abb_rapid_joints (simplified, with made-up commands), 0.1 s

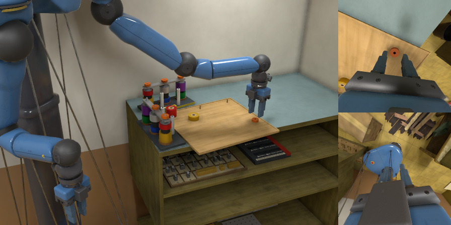R joints 8 -31 135 0 -104 0, 240 -239 17, 0 0 -100, -15 -99 0, 30. L joints 38 45 48 0 -93 -152, 555 586 56, 0 1 -100, 91 -41 0, 40. Torso joints 727. Base. Camera 894 -887 808, -41 79 -46, 89 46 -1
T_ROB_R: MoveAbsJ [8.4,-31.2,135.0,0.1,-103.7,0.3], v10, fine, tool0;
T_ROB_R: g_MoveTo 30.1;
T_ROB_L: MoveAbsJ [37.8,45.1,47.6,-0.4,-92.6,-152.2], v10, fine, tool0;
T_ROB_L: g_MoveTo 40.5;
Set_torso [726.7];
Set_base [0.0,0.0,0.0];

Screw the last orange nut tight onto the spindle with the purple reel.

T_ROB_L: MoveAbsJ [37.8,45.0,47.4,-0.4,-92.3,-145.2], v20, fine, tool0;
Set_base [0.0,-0.1,0.0];
